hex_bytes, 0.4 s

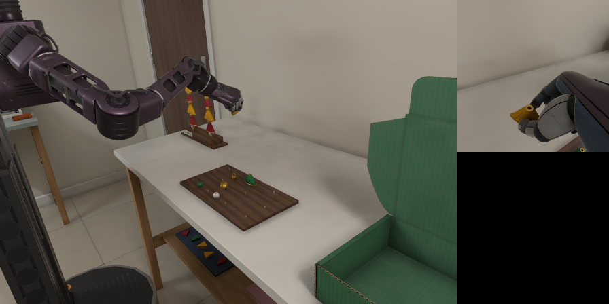R -5 252 981, 14 82 56, 97 0 -24, 6, tips 13 27 104, 13 54 105, 6 38 53, -8 36 47, -19 36 43. Base. Camera 458, -3 38 93, 100 9 0

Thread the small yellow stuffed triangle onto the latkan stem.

C155C886DA03800524FFF800800800800800800800800800800800800800800800800800800
